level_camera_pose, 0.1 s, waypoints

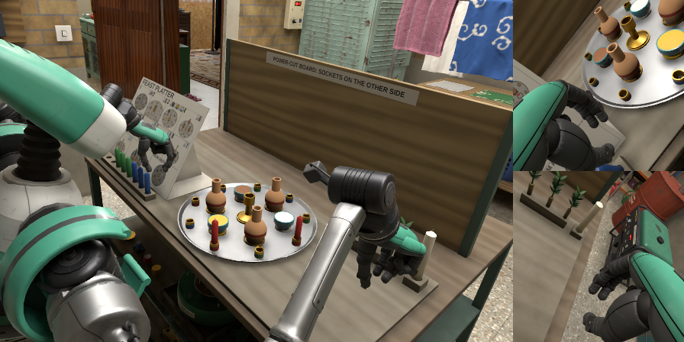R 221 412 472, 0 100 0, 83 1 56, 23, tips 15 28 124, 24 66 125, 6 66 125, -10 40 66, -22 39 59. L -243 485 955, 1 100 1, -94 2 -33, 28, tips 15 -25 124, 24 -68 126, 6 -68 125, -10 -40 66, -22 -39 59. Base. Camera 620, 3 45 89, 100 -7 0
R555603368500600500583501556023t500500500i500500500m500500500r500500500l500500500 L439621489501600501406502467028t500500500i500500500m500500500r500500500l500500500 B500500500

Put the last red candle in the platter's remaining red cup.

R555603368500600499583501556023r500499500 L430621499501600501406501465028l500500499 B501500500
